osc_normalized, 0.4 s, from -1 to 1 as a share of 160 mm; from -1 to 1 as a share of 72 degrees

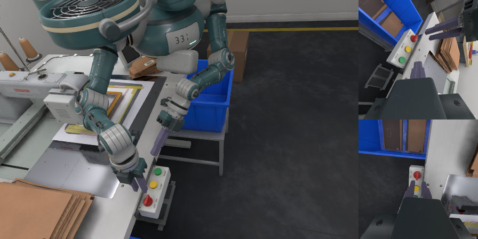R 381 -347 874, 0 -1 -100, -71 -71 0, 18. L 299 -251 887, 14 -73 -67, -6 -68 73, 0. Camera 761 -354 1481, -64 29 -71, 52 85 -12

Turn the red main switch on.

[-0.001, 0.000, -0.134, 0.000, 0.000, 0.000, 0.56, -0.002, 0.001, -0.134, 0.000, 0.000, 0.000, 0.97]
